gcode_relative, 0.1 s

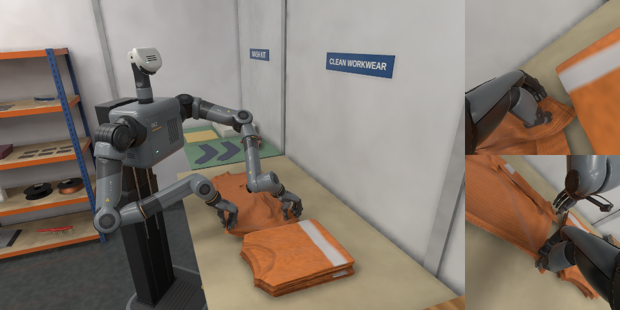R 419 -67 86, -6 -6 -100, 76 65 -9, 0, tips 17 38 125, 24 53 125, 6 51 126, -13 47 121. L 644 126 52, 1 1 -100, -66 -75 -1, 32, tips 17 -22 123, 26 -71 124, 6 -71 124, -15 -71 121. Base. Camera 875 -933 791, -40 84 -38, 91 40 -6

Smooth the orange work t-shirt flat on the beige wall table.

T2 G91 G1 X-2.0 Y-6.0 Z-1.0 A0.4 B-0.3 C1.1 S32.0
